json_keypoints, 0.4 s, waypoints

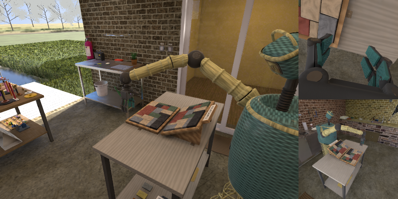R 909 -4 179, 0 0 -100, -2 100 0, 78. Base. Camera 192 806 756, 49 -76 -43, -84 -54 -1
{"arm": {"points": [909.1, -4.1, 298.7, 909.7, -52.8, 178.6, 907.7, 45.1, 178.8]}, "base": [0.0, 0.0, 0.000]}

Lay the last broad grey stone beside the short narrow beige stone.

{"done": true}
